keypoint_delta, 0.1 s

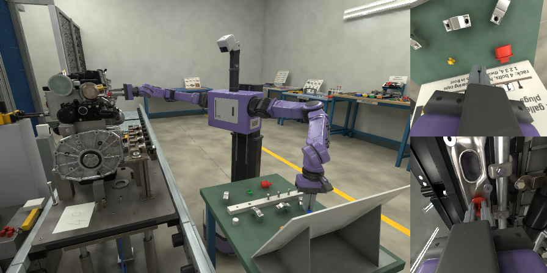R -560 129 1297, -94 0 -33, 0 100 0, 15. L 370 495 679, 0 100 0, 99 0 -13, 6. Base. Camera 587, -1 30 95, 100 2 0

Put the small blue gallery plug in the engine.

R499501500500495499500504499 L470467522494500496509500504 B500500500
